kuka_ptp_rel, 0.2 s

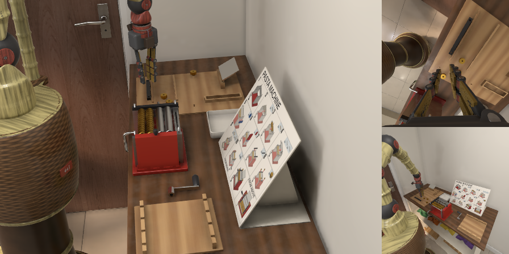R joints -62 3 49 91 0 37 91, 264 446 127, 0 0 -100, 49 87 0, 24. Torso joints 272. Base. Camera 1177 -1131 1026, -37 77 -52, 91 40 -5

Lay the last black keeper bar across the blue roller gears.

PTP_REL {A1 -2.76, A2 2.60, A3 -0.54, A4 -2.44, A5 0.20, A6 0.32, A7 10.81}
